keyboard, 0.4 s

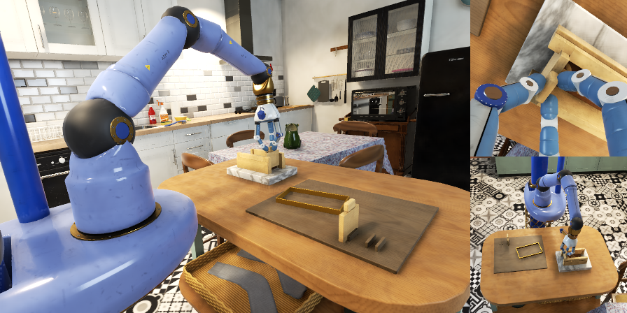R 114 183 870, 8 99 -9, -67 11 74, 14, tips 0 -12 148, 15 9 147, -14 9 147. Base. Camera 299, -2 23 97, 100 8 0

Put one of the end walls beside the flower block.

> f10 x14
